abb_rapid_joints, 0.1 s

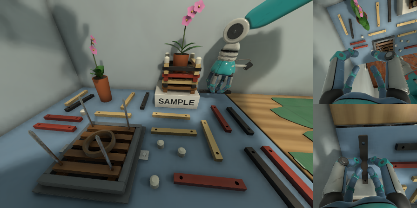R joints 86 82 -111 99 99 -54 -74, 431 -454 45, 1 0 -100, -23 97 0, 21, tips 0 -19 122, 15 0 122, 0 16 123, -17 0 123. L joints 111 27 -80 55 -70 98 -39, 538 61 327, 0 0 -100, 0 -100 0, 43, tips 0 28 123, 28 0 123, 0 -28 123, -28 0 123. Torso joints 432. Base. Head -25 33. Camera 158 -38 245, 76 -35 -54, -42 -91 0
T_ROB_R: MoveAbsJ [85.7,82.0,-111.5,99.3,99.0,-54.0,-74.3], vmax, fine, tool0;
T_ROB_R: g_MoveTo 21.5;
T_ROB_R: Set_thumb [0.0,-18.8,122.3];
T_ROB_R: Set_index [14.9,0.0,122.3];
T_ROB_R: Set_middle [0.0,16.1,122.6];
T_ROB_R: Set_ring [-17.3,0.0,122.6];
T_ROB_L: MoveAbsJ [111.4,27.5,-80.5,54.8,-69.6,98.5,-38.5], vmax, fine, tool0;
T_ROB_L: g_MoveTo 43.4;
T_ROB_L: Set_thumb [0.0,28.5,123.3];
T_ROB_L: Set_index [28.3,0.0,122.7];
T_ROB_L: Set_middle [0.0,-28.3,122.7];
T_ROB_L: Set_ring [-28.3,0.0,122.7];
Set_torso [432.4];
Set_base [0.0,0.0,0.0];
Set_head [-25.0,32.9];

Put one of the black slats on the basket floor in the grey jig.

T_ROB_R: MoveAbsJ [89.9,86.9,-110.5,109.9,96.1,-58.0,-74.1], vmax, fine, tool0;
T_ROB_R: g_MoveTo 6.5;
T_ROB_R: Set_thumb [0.0,-5.0,114.9];
T_ROB_R: Set_index [-6.0,1.0,110.3];
T_ROB_R: Set_middle [0.0,-5.2,110.1];
T_ROB_R: Set_ring [4.7,1.0,110.6];
T_ROB_L: MoveAbsJ [111.4,27.5,-80.5,54.7,-69.6,98.4,-38.6], vmax, fine, tool0;
T_ROB_L: g_MoveTo 43.8;
T_ROB_L: Set_thumb [0.0,28.6,122.6];
T_ROB_L: Set_index [28.7,0.0,122.8];
T_ROB_L: Set_middle [0.0,-28.7,122.8];
T_ROB_L: Set_ring [-28.7,0.0,122.8];
Set_head [-24.9,32.9];
